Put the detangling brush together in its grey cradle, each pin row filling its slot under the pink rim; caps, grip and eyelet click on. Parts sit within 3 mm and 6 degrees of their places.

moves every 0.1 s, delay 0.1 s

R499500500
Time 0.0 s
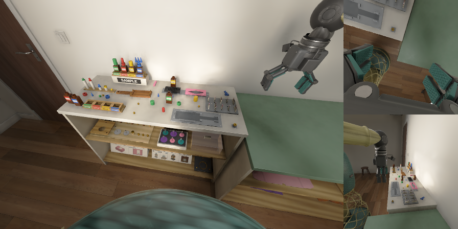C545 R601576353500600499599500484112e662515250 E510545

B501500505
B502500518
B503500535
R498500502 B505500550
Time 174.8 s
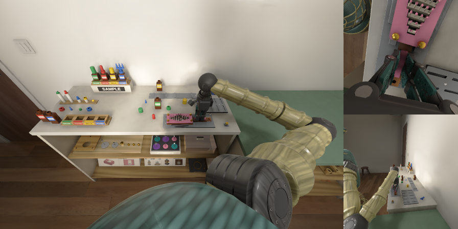C545 R539643381500600501500499600015e645612331 E458545

R499501500498500500511
R499500499
hold
hold
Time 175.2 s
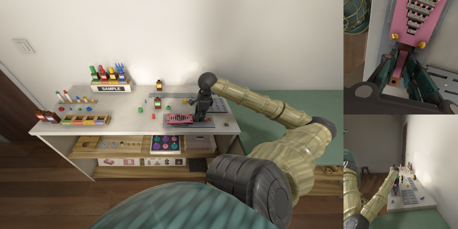C545 R538643380500600499500501600027e644611331 E458545

R500498500
R501495500
R503491499
R513489497e508499488
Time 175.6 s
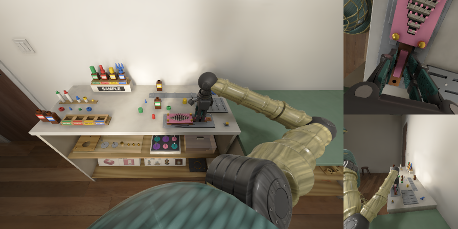C545 R539642380500600499500501600026e644611331 E458545

R525489494501500500506e514497475
R537491492e517508462
R545492491500500500509
R548495490
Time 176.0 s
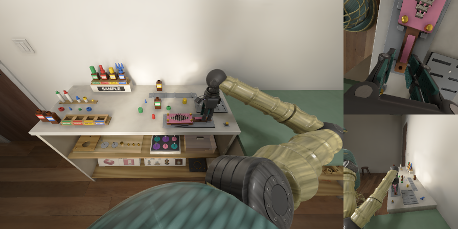C545 R549637378500600500500500600033e649612321 E458545

R548497490
R545499491500499499500e513503455
R540501492e516486457
R533503493501500499500e515478462
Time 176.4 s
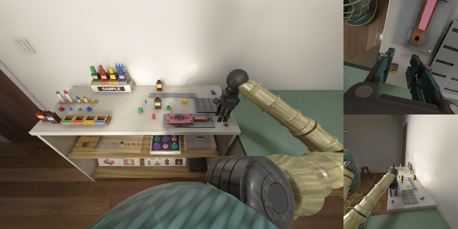C545 R570636374499600500499500600037e655619300 E458545

R526504494e511478470
R516505497e507482482
R507506499e505486490
hold
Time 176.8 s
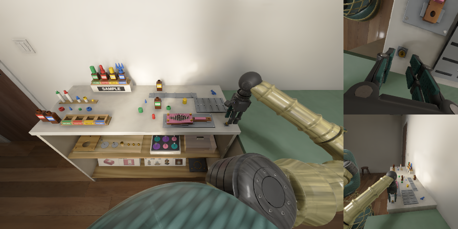C545 R581637372500600501499499600037e660611287 E458545

R501500499
hold
hold
R497500500e501493502
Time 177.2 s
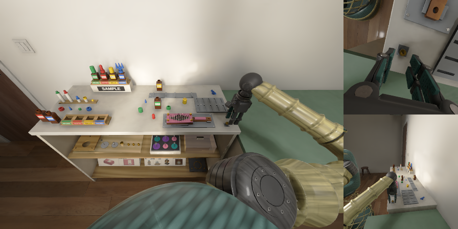C545 R582638372500600501499499600037e661609285 E458545

R496501500499500500500e501487505
Re501491503
hold
hold
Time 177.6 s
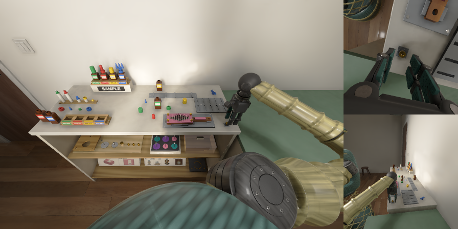C545 R581638372500600500499500600037e661605286 E458545

hold
R499499499e501494499
R499498499e502489499
R500499499500501499500e502491500
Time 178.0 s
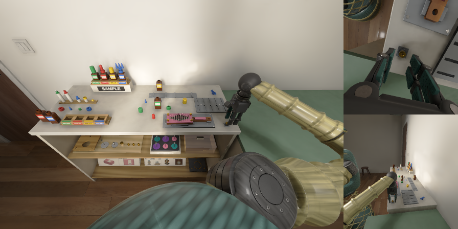C545 R581638372500600500499500600037e662605286 E458545

hold
hold
hold
R499499500501499501500e500495499
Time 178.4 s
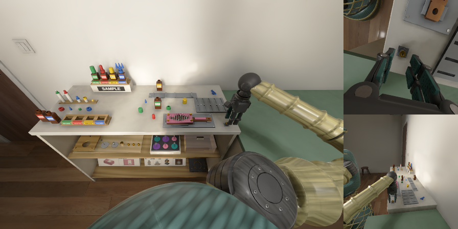C545 R581638372501600500500500600037e662602286 E458545

Re502491497
hold
hold
R501503500
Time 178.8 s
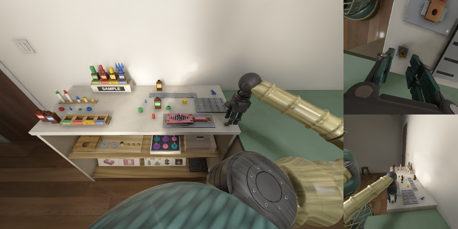C545 R581638372500600501499499600037e662600285 E458545

R502508500
R502511499
R501511500
R500508500
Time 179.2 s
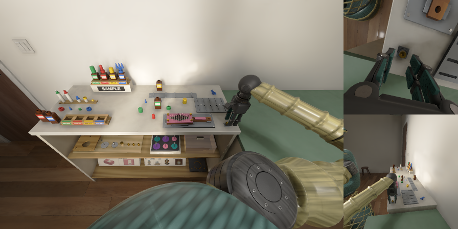C545 R582641372500600500499500600037e663600284 E458545

R500505500
R500502499
hold
R500499500500500500470
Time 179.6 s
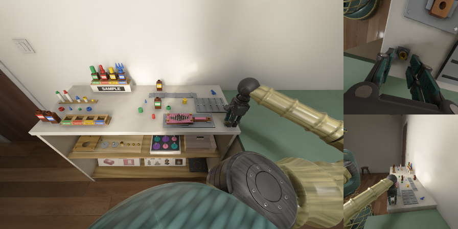C545 R582644372500600500499500600037e663600283 E458545

hold
hold
hold
hold
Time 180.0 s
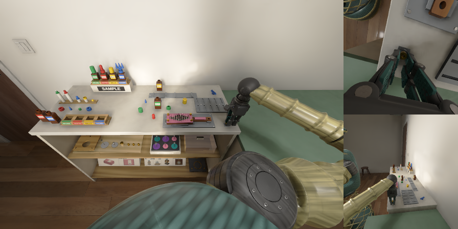C545 R582644372500600500499500600015e663600283 E458545

hold
R499495499
R498490500
R493484502
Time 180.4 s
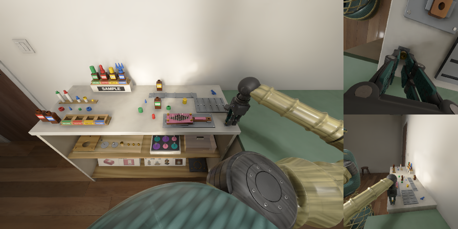C545 R582642372500600501499499600015e663600283 E458545

R485481505
R471485510
R460491513499501500500e491495548
R458496515
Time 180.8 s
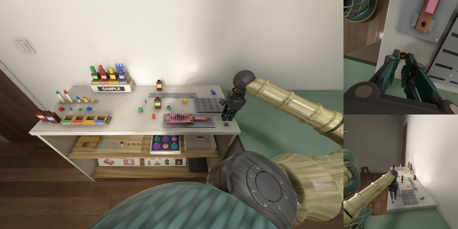C545 R573636375500600500499500600015e661598293 E458545

R462498514
R470501510
R477505507
R487507504
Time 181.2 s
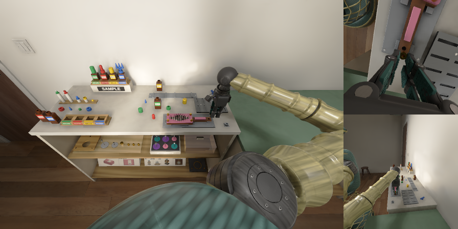C545 R558636381500600500500500600015e657594312 E458545

R495506501
R499503499
hold
hold
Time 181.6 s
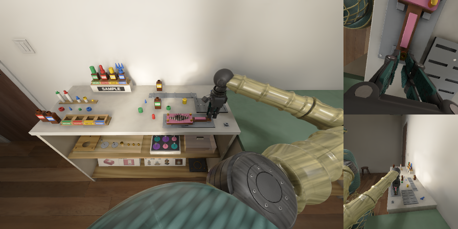C545 R556639381500600500500500600015e655594316 E458545

R502501499
R504502497
R504502497
R503502498
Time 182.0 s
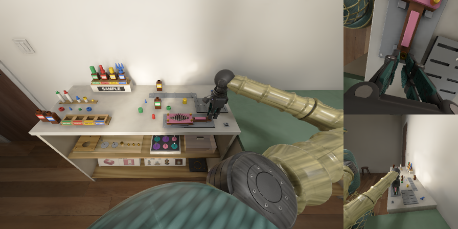C545 R557639381500600500500500600015e656594314 E458545

R501502499
R500503499
R500504499
R500504500
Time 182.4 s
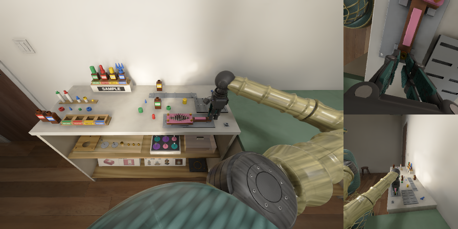C545 R557641380500600500500500600015e656594313 E458545

hold
hold
hold
R499501499
R499502499
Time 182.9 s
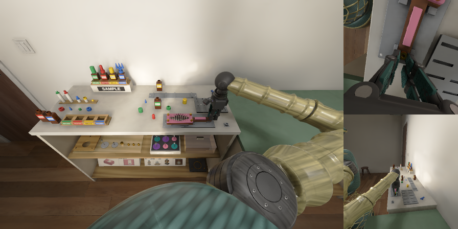C545 R557642380500600500500500600015e656594313 E458545

hold
R500501500500500499510
R500500500500500499509
R500500500500500500500
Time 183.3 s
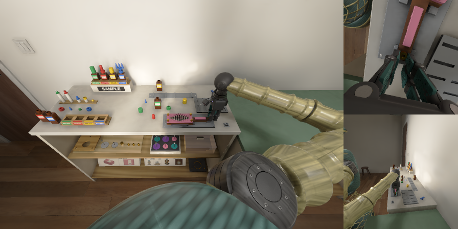C545 R557643380500600500500500600021e656594313 E458545

hold
R500499499
R499497499
R499496500
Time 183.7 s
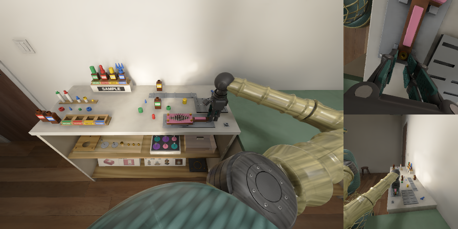C545 R558642380500600500500500600024e656594313 E458545

R499495500
R498495500
hold
hold
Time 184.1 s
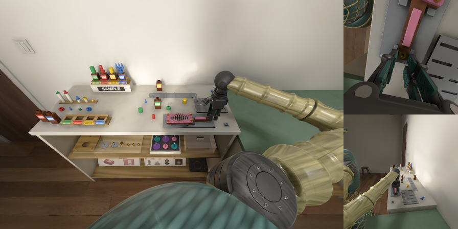C545 R557641381500600500500500600024e656594314 E458545

R500500500500500500476
hold
hold
R499499499
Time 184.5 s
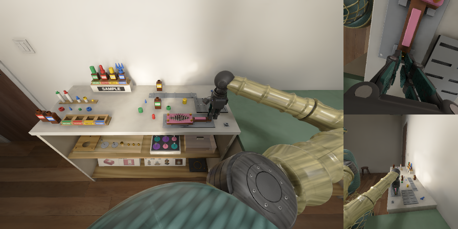C545 R557641381500600500500500600000e656594314 E458545

hold
R500501500
R500504500
R500509499
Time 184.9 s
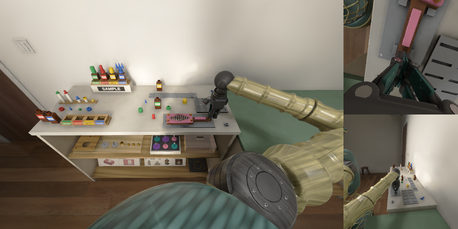C545 R557641381500600500500500600000e656594314 E458545

R499512499
R500516499
R500519499
hold
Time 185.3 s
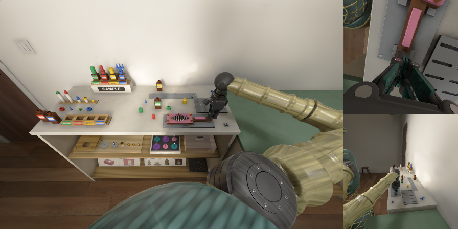C545 R557642381499600501500499600000e657594314 E458545

hold
R500510499
R499501499
R499495499
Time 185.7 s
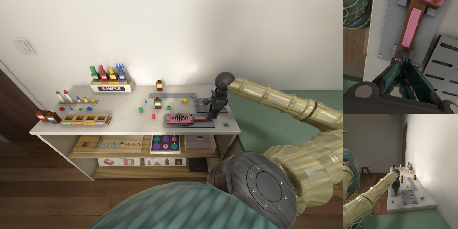C545 R557642381499600500500500600000e657594313 E458545

R499489499500500499527
R494478498
R487468497501500500540
R480460496500500500540
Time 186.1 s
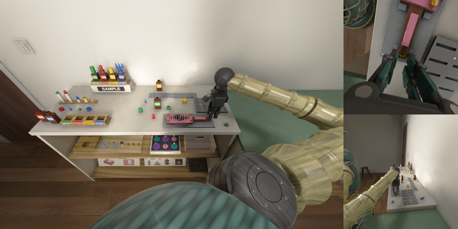C545 R555635380500600500500500600035e655593315 E458545

R477457495500500499540
R476458496500499499540
R477462496500499500534
R480469496
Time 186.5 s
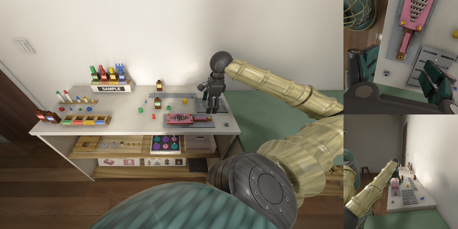C545 R546617379501600501499499600097e651591326 E458545

R483476496
R488486498
R492495499
hold
